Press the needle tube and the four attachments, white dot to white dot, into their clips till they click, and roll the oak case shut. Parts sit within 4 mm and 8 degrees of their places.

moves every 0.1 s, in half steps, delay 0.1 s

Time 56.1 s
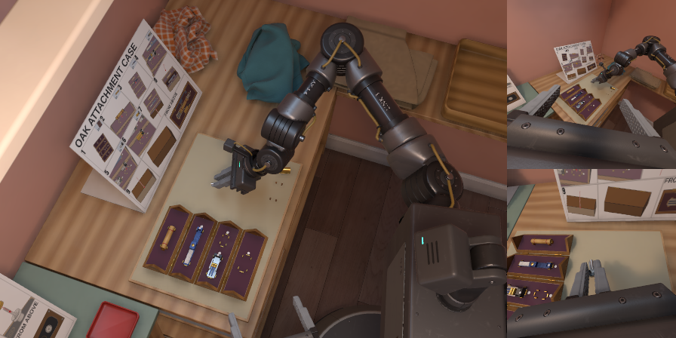C561 R479844431433574501501499600011e553768480 L507762326471537588596508528110e522748204

R507500462500460497500
R507502462500460497500
R506502464500460497500
R506500464500460497500e511500506
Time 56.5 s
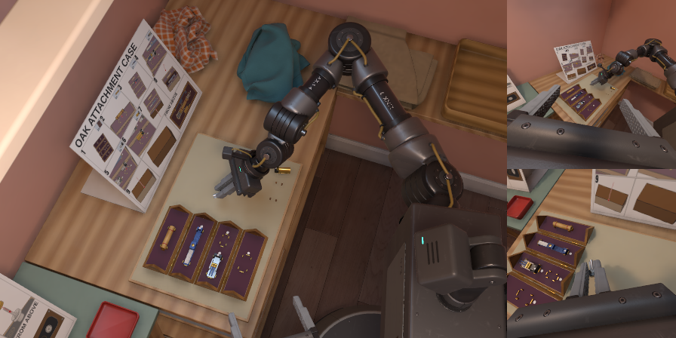C561 R480844423437576483473500596011e558771483 L507762326471537588596508528110e522748204

R508500463500460497500
R508498463501460498500
R507500462501460498500
R507500462501460498500
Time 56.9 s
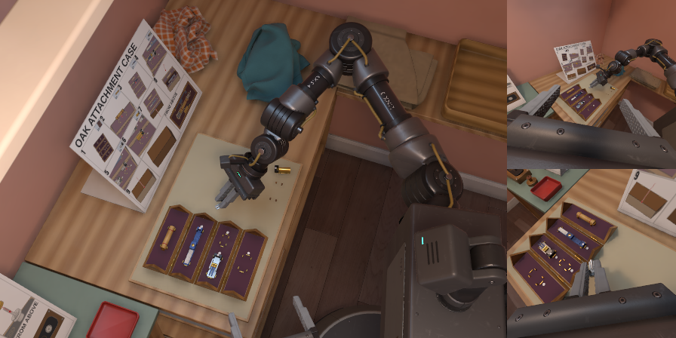C561 R482844415446577466447500585011e559772484 L507762326471537588596508528110e522748204

R507500462501460498500
R508500463502460497500
R507500465502460497500
R506500464502460497500
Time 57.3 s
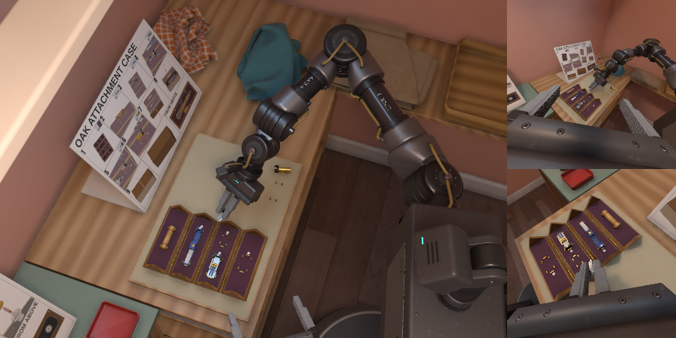C561 R483844409457578455428500569011e555772482 L507762326471537588596508528110e522748204

R507502462501462498500
R507508465501464498500e468494480
R506518469501466498500e466496478
R505530474501472498500e466504478
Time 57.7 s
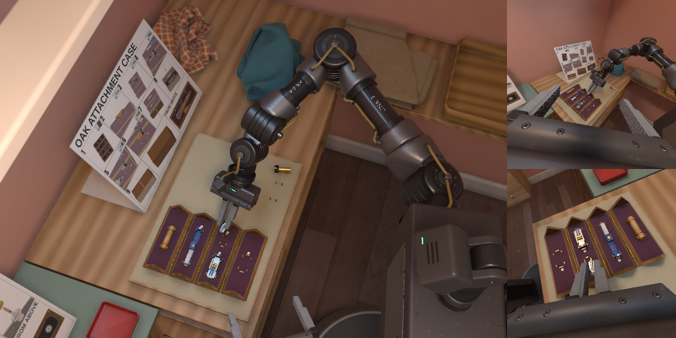C561 R484845400473579445410500544011e549771479 L507762326471537588596508528110e522748204

R504534482500480500500
R501530488500488500500
R501518496502494501500
R501510498
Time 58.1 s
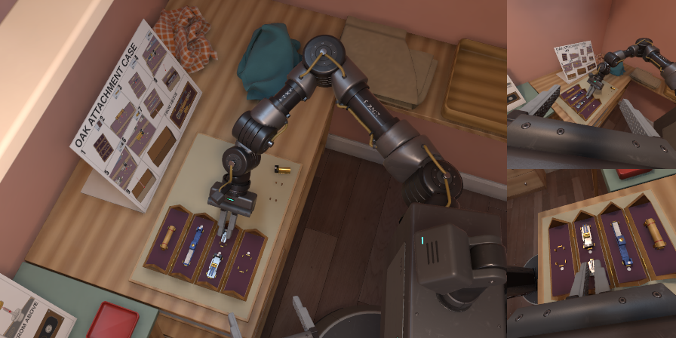C561 R485851397481580443405500532011e544772475 L507762326471537588596508528110e522748204

hold
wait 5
R500504500
R500510500
R500514500
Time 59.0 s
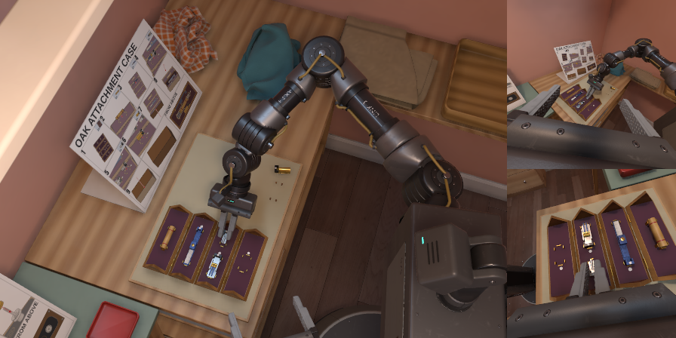C561 R485852397481580443405500532011e543773475 L507762326471537588596508528110e522748204

R498512499
hold
R498502496
R499500494497500500500
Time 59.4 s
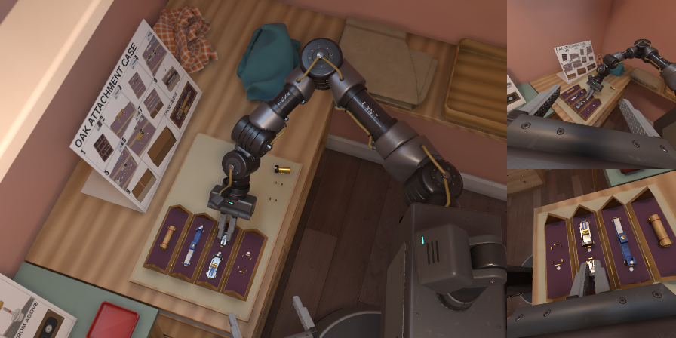C561 R485855397481580443405500532011e542775474 L507762326471537588596508528110e522748204

R499502494493500502500
R500502497488500503500
R500502500483500505500
R500504500482498506500
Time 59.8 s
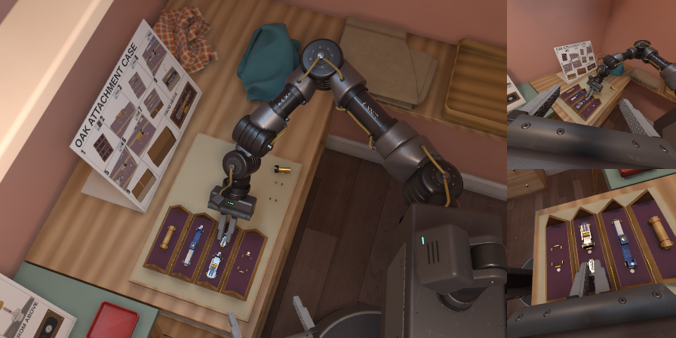C561 R485855396480577440405500532011e544776475 L507762326471537588596508528110e522748204

R500504500483500505500
R500510500490500503500
R500518500
R501520498
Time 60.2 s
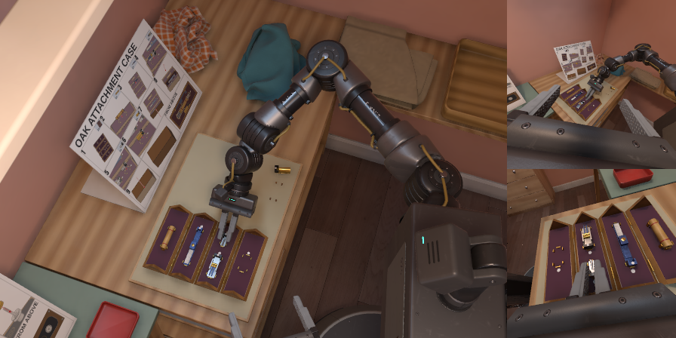C561 R485855396477569431405500531011e547781478 L507762326471537588596508528110e522748204

R501522498
hold
R501516498
R501502498
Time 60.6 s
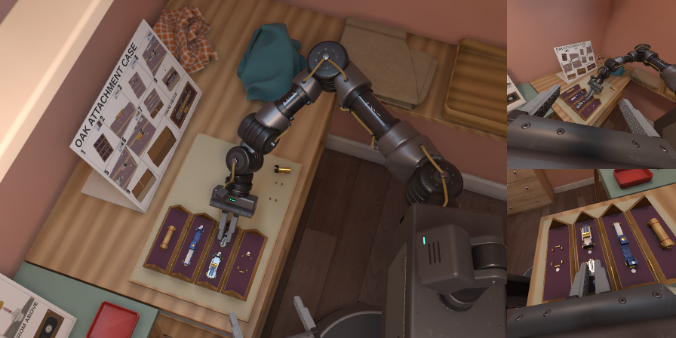C561 R485856396477569431405499531012e548782479 L507762326471537588596508528110e522748204

R501490498
R501486498
hold
hold
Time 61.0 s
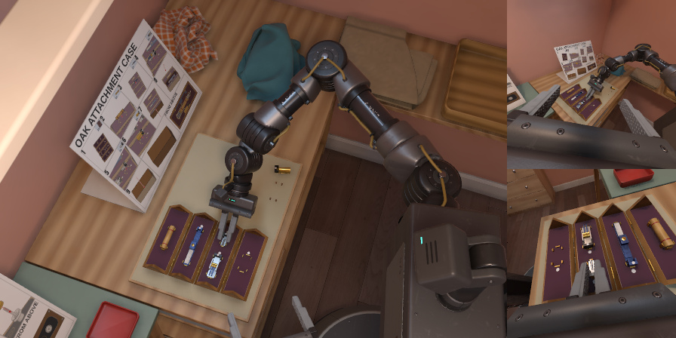C561 R485855396478570432405500531011e547781478 L506762326471537588596508528110e522748204

hold
hold
R499504502
R500510500
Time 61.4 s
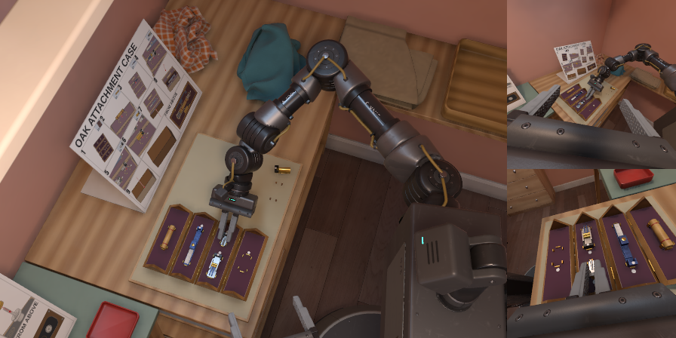C561 R485855396478570432405500531011e547781478 L507762326471537588596508528110e522748204

R500508500
hold
hold
R500500500500500500525
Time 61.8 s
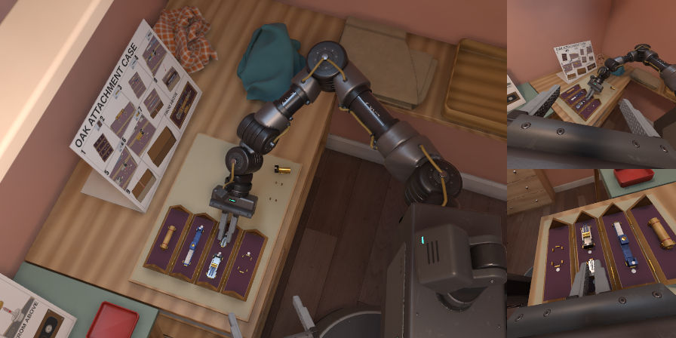C561 R485856396478569431405500531011e547782478 L507762326471537588596508528110e522748204

hold
hold
hold
R500500500
